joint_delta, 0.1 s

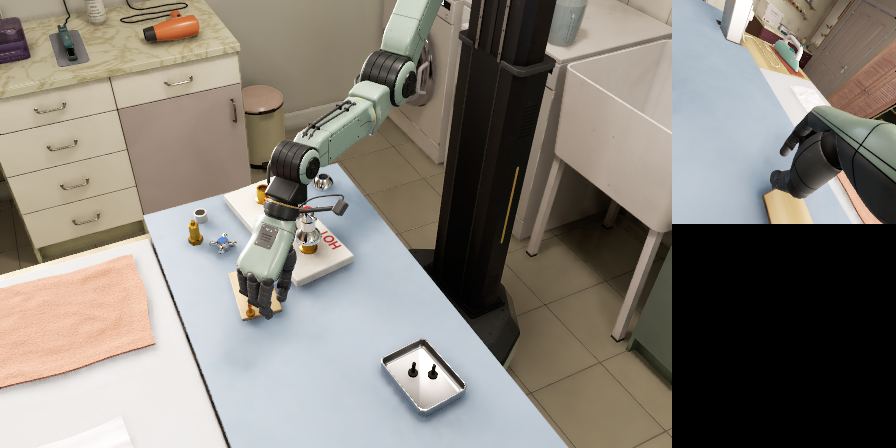R joints -30 39 56 4 -56 -5, 718 408 66, 2 3 -100, 82 56 3, 14, tips 19 33 148, 20 80 150, 8 52 89, -14 48 79. Torso joints 798. Base. Camera 1003 1190 957, -36 -67 -65, -88 47 0

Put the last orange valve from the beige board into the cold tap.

R528516474489502508501t500500500i500500500m500500500r500500500 B500500500
